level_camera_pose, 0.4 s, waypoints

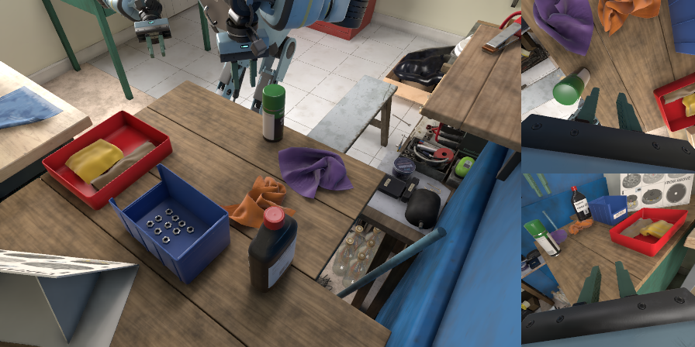R -346 598 1057, 25 34 -91, -97 1 -26, 25. L -44 496 735, -1 100 0, -98 -1 -22, 30. Base. Camera 750, -1 75 66, 100 1 0
R414649514525534409403501474025 L489624434499600500402499478030 B500500500

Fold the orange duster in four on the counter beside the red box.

B499508475
